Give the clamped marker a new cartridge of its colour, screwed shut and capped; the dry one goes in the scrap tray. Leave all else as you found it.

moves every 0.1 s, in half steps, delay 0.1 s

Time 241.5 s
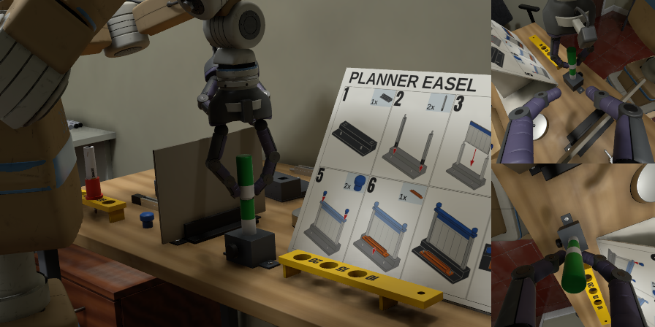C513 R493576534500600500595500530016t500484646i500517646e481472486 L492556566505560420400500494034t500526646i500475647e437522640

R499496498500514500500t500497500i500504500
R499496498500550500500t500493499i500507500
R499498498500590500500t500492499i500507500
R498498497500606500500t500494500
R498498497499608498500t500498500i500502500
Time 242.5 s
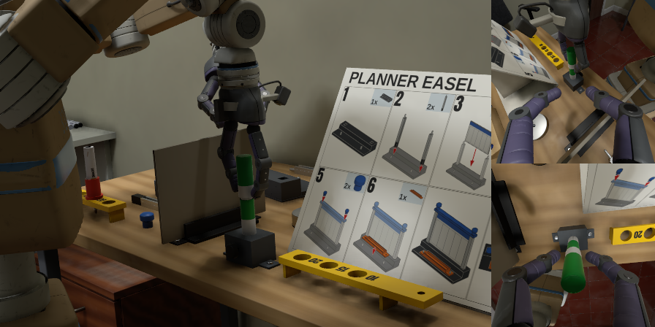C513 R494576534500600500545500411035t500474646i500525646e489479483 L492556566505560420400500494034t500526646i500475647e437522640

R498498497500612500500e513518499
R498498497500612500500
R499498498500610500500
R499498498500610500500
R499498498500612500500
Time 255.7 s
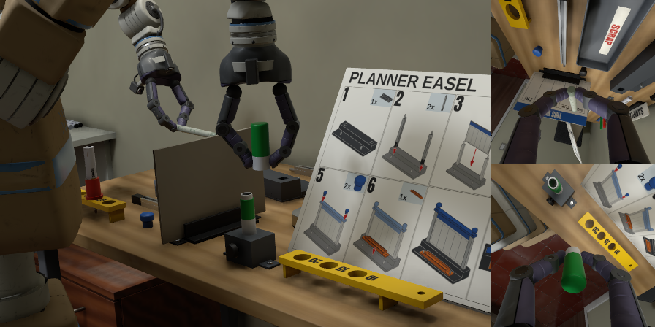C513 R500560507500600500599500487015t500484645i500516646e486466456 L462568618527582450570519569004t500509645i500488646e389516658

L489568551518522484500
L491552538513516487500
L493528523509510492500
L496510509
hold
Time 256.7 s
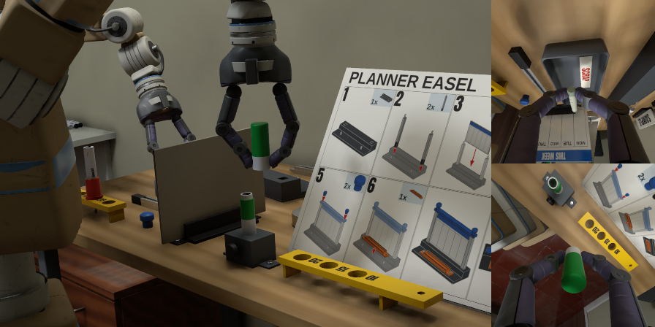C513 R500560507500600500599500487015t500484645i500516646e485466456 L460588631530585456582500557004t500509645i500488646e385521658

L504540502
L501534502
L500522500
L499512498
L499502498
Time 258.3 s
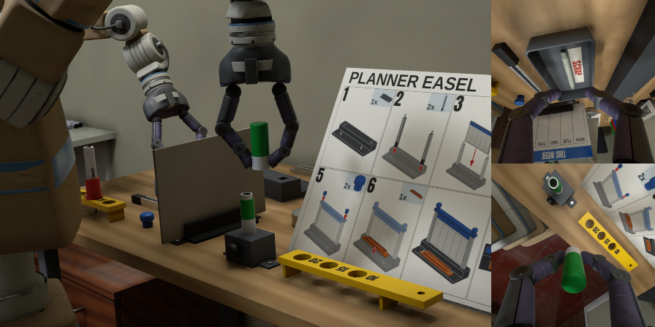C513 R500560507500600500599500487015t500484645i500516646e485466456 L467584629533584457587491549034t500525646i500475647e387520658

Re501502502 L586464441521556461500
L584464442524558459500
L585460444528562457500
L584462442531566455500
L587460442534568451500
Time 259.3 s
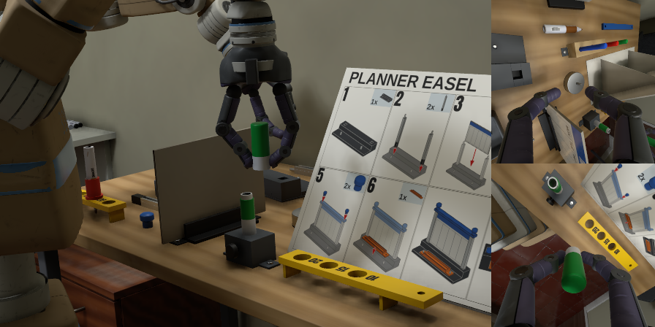C513 R500560507500600500599500487015t500484645i500516646e485466456 L515566599546577456535439429034t500525646i500475647e427510646

L585478439543566451500
L586486434543564451500
L583494433542560453500
L581506432540554457500
L578516432536546459500e557508409
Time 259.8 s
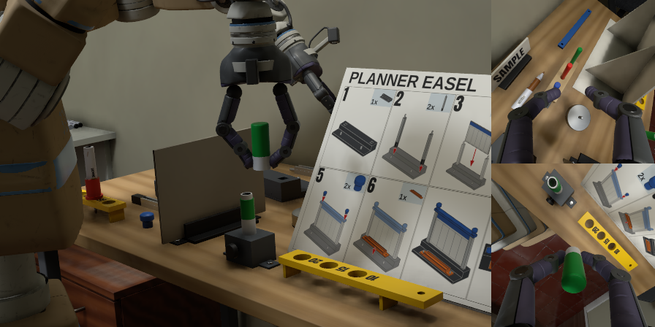C513 R500560507500600500599500487015t500484645i500516646e485466456 L538563582552574457464473411034t500525646i500475647e445505628

L569528440528534469500e549516412
L555534452520524479500e542528418
L535534469511512487500
L517526482
L506514494
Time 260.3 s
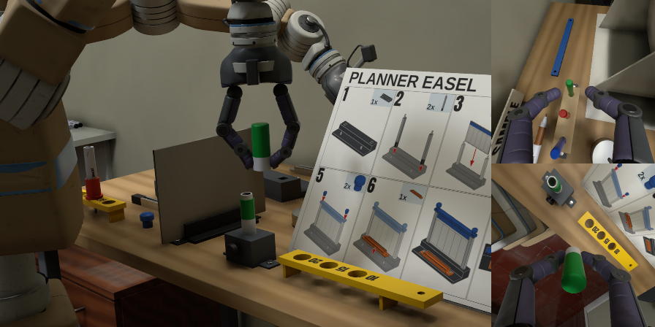C513 R500560507500600500599500487015t500484645i500516646e485466456 L554571569556571458440500420034t500525646i500475647e457509607

hold
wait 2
Ri500452462
hold
L494498501
hold
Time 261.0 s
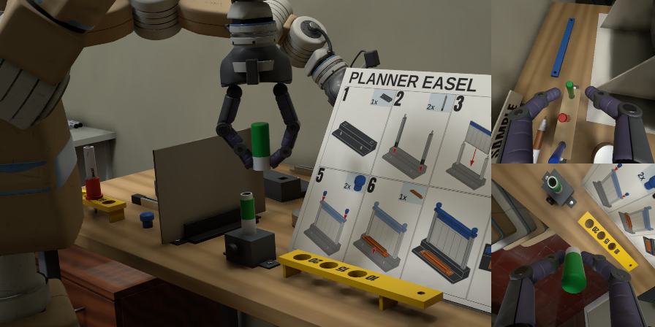C513 R500560507500600500599500487015t500484645i500516646e485466456 L555572568557571458440500420034t500525646i500475647e458511605

hold
hold
L505504497t500494500i500505500
L513512494
L515514493t500494500i500505500
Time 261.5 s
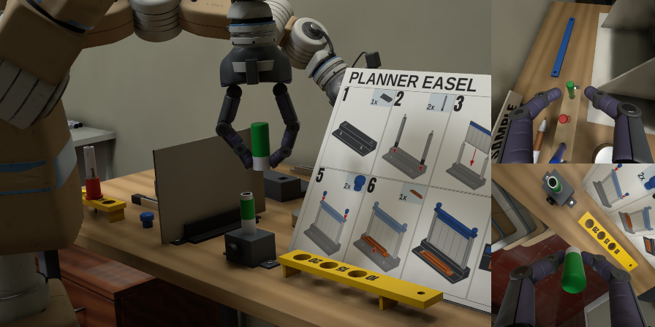C513 R500560507500600500599500487015t500484645i500516646e485466456 L556573568557571458440500420029t500522646i500477647e458512604

L510512494t500494500i500505500
L504506495t500494500i500505500
L499502498t500494500i500505500
Lt500494500i500505500
L496498500t500494500i500505500
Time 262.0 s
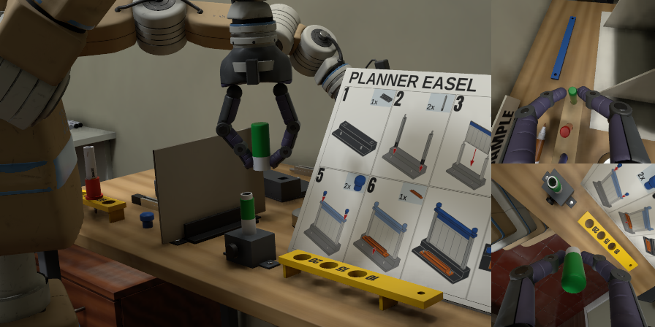C513 R500560507500600500599500487015t500484645i500516646e485466456 L559576567557571458440500420013t500513646i500484647e460517598

Lt500494500i500505500
L496496500t500493497i500511496
L494486501t500480488i500531483
L493474500t500469477i500546465
L493454500t500466475i500548461
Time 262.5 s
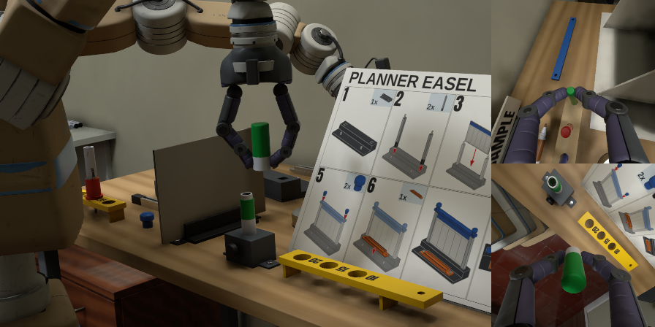C513 R500560507500600500599500487015t500484645i500516646e485466456 L559574567557571458440500420005t500508646i500486646e460517597

L495440499i500549461
L494432501t500468477
L495422503500502500500
L489412509500506500500
L482404516500508500500
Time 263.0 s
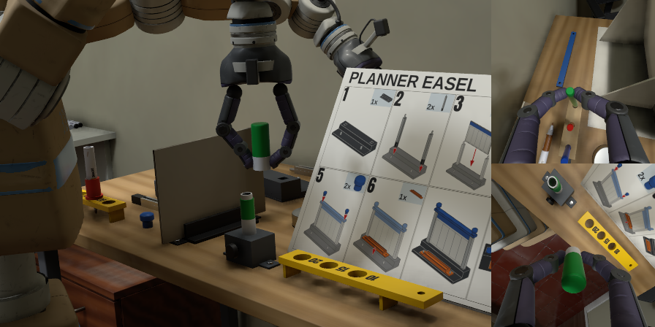C513 R500560507500600500599500487015t500484645i500516646e485466456 L559557568556571457439500421004t500507645i500486646e459508597

L463410525500510500500
L442418524500510500500
L422436517498510501500
L409452508498510501500
L403470494501512502500
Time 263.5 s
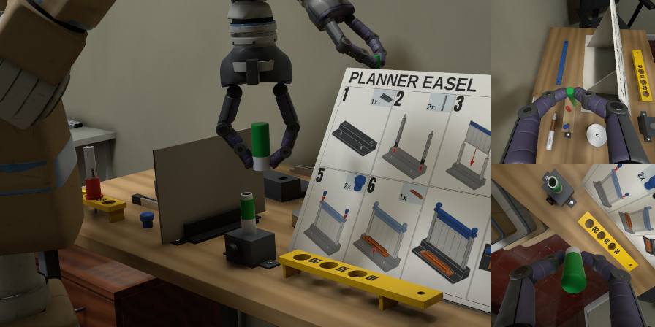C513 R500560507500600500599500487015t500484645i500516646e485466456 L546536572553570452433500426004t500507645i500486646e450490609

L399482480501510502500
L401494464499510503500
L406506454499508503500
L415514444498508501500e471488522
L417516436500508500500e481490511
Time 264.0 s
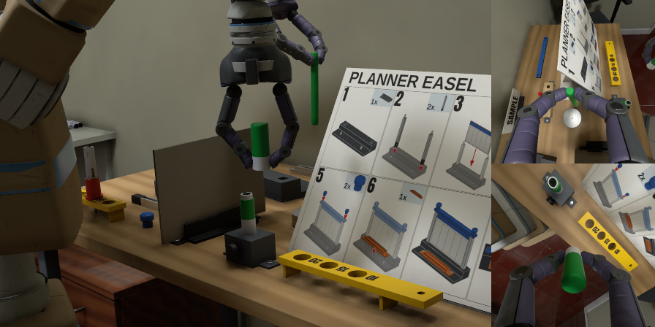C513 R500560507500600500599500487015t500484645i500516646e485466456 L520534564549571449427500431004t500507645i500486646e435482625

L423520432501506502500e494494501
L430522428499506503500e503496493
L435524425498506501500t500468478i500549460
L439526420500506500500
L446530423
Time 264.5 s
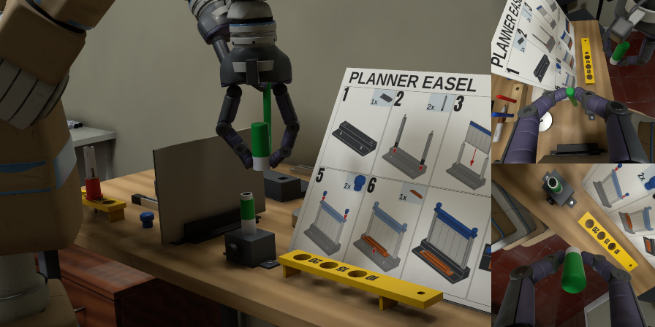C513 R500560507500600500599500487015t500484645i500516646e485466456 L501541545546571446424500435004t500507645i500486646e433479625

L451532431500504500500
L470528458
L489522486
L497512499
hold
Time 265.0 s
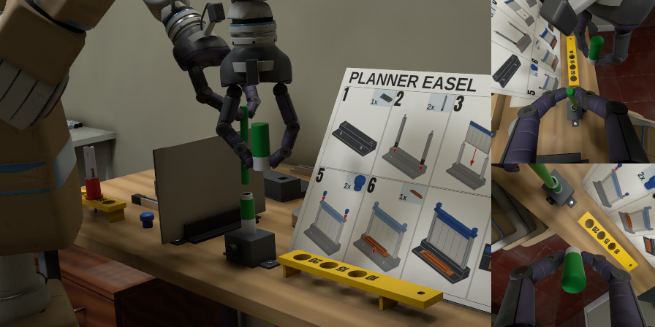C513 R500560507500600500599500487015t500484645i500516646e485466456 L494548533545571445422500437004t500507645i500486646e439480618

hold
L497498499
L496498500
L493502500502500496500
L489504502505500492500
L491506501505500492500
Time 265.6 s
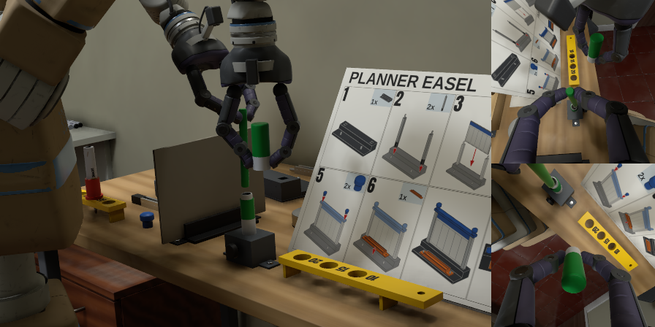C513 R500560507500600500599500487015t500484645i500516646e485466456 L493549533546570446422502437004t500507645i500486646e439480618

L494506501504500495500
Rt500533481i500452461 L496508500
L497508499
L497510499
L497510499
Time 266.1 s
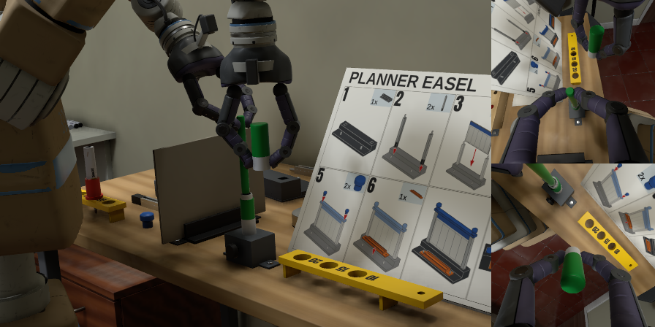C513 R500560507500600500599500487015t500483645i500515645e485466456 L492552533548570448423506437004t500507645i500486646e440480617

hold
L497500499
Lt500469479i500549459
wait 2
L497504499
L497512499
L498524501
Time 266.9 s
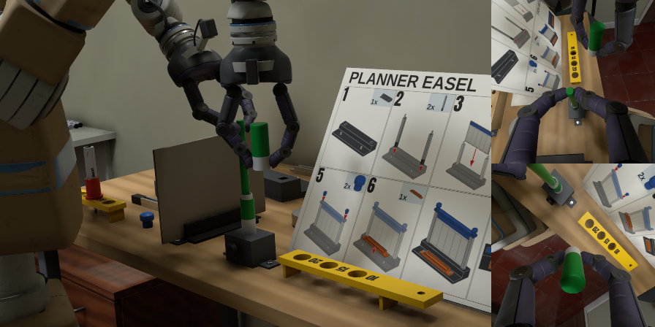C513 R500560507500600500599500487015t500483645i500515645e485466456 L492553533548570447423506437004t500507645i500487646e441481618

L497540502
L497550502
L497552502
L497552502
L497552502
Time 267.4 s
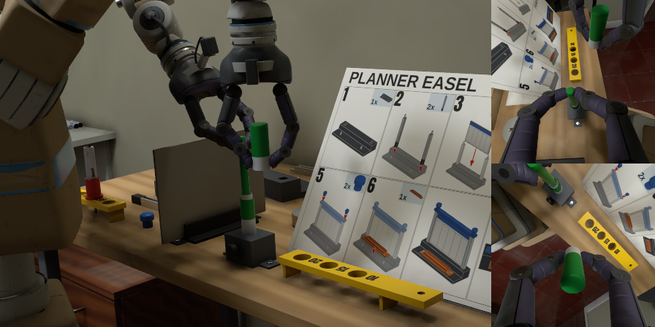C513 R500560507500600500599500487015t500483645i500515645e486466456 L492560533549569447423506437004t500507645i500487646e444487618

L496554500
L496552500
L497550502
L497548502
L495540503
